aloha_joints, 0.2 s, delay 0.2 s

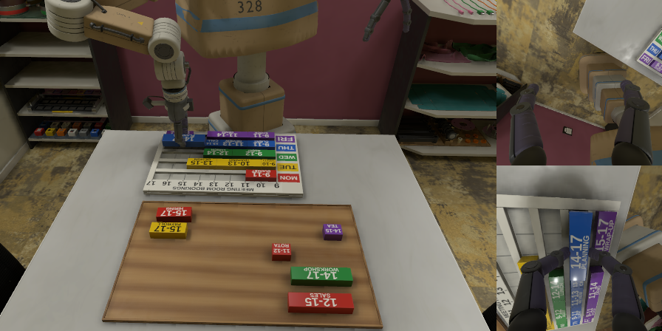R joints 89 66 -110 133 -73 -6 6, 213 -336 50, -14 9 -99, -85 50 17, 24, tips 0 -21 145, 0 20 146. L joints 139 32 -115 117 -75 36 -99, 339 241 292, 0 0 -100, 0 -100 0, 126, tips 0 75 146, 0 -74 147. Torso joints 464. Base. Camera 1074 -603 661, -68 38 -63, 48 88 0
[2.429, 0.566, -1.999, 2.042, -1.305, 0.630, -1.732, 1.00, 0.000, 0.075, 0.146, 0.000, -0.074, 0.147, 1.552, 1.146, -1.912, 2.325, -1.274, -0.109, 0.101, 0.19, 0.000, -0.021, 0.145, 0.000, 0.020, 0.146, 0.464, 0.000, 0.000, 0.000]

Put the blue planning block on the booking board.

[2.429, 0.567, -1.999, 2.042, -1.305, 0.630, -1.732, 1.00, 0.000, 0.075, 0.146, 0.000, -0.074, 0.147, 1.520, 1.137, -1.919, 2.293, -1.250, -0.135, 0.072, 0.07, 0.000, -0.005, 0.139, 0.000, -0.006, 0.136, 0.464, 0.000, 0.000, -0.001]
